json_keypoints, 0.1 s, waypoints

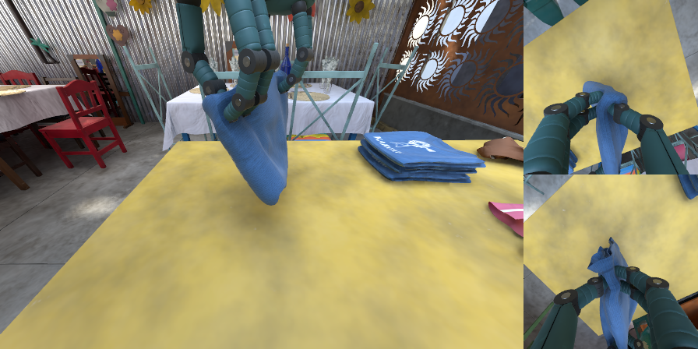R 529 -27 1017, 1 2 -100, -51 -86 -2, 3, tips 0 -7 145, 12 11 147, -12 15 145. L 401 41 1012, -1 0 -100, 52 86 0, 1, tips 0 0 143, 12 -18 146, -12 -19 145. Base. Head 0 35. Camera 196 0 1058, 82 0 -57, 0 -100 0
{"right": {"points": [528.2, -28.9, 1136.8, 534.7, -16.8, 1017.0, 523.0, -36.6, 1016.6], "thumb": [0.0, -7.1, 145.2], "index": [11.5, 10.8, 146.8], "middle": [-11.5, 15.1, 145.1]}, "left": {"points": [401.6, 40.5, 1131.7, 406.4, 49.9, 1011.7, 395.5, 31.7, 1011.7], "thumb": [0.0, 0.1, 143.0], "index": [11.5, -17.6, 145.6], "middle": [-11.5, -18.7, 145.0]}, "base": [0.0, 0.0, 0.000], "head": [0.000, 0.609]}

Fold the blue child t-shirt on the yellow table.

{"right": {"points": [525.4, -39.5, 1151.2, 531.9, -29.2, 1031.4, 519.5, -45.4, 1031.0], "thumb": [0.0, 16.9, 130.9], "index": [11.5, -9.6, 137.3], "middle": [-11.5, -1.0, 139.0]}, "left": {"points": [409.1, 46.3, 1146.2, 414.4, 54.5, 1026.2, 402.0, 38.8, 1026.2], "thumb": [0.0, -18.1, 131.2], "index": [11.5, 1.0, 138.3], "middle": [-11.5, -3.6, 139.5]}, "head": [-0.005, 0.605]}
